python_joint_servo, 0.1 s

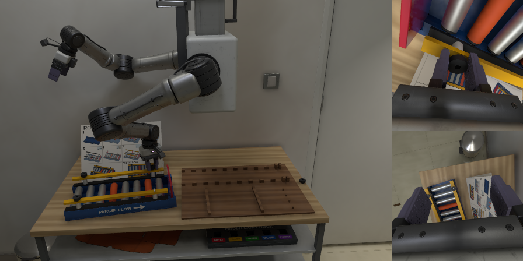R joints 77 18 -52 90 48 -107 52, 635 -90 540, 50 0 -87, 0 -100 0, 94. L joints 68 2 -123 105 57 -66 -128, 270 -53 104, 0 0 -100, 91 41 0, 27. Torso joints 520. Base. Camera 95 1270 810, -2 -93 -37, -100 4 -3
right.servo_j([1.349, 0.308, -0.905, 1.570, 0.830, -1.868, 0.904])
right.gripper.move(0.094)
left.servo_j([1.186, 0.027, -2.150, 1.839, 1.002, -1.160, -2.239])
left.gripper.move(0.027)
torso.move(0.520)
base.move(0.000, 0.000, 0.000)

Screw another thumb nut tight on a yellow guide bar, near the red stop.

left.servo_j([1.264, -0.029, -2.238, 1.843, 1.032, -1.070, -2.637])
left.gripper.move(0.024)
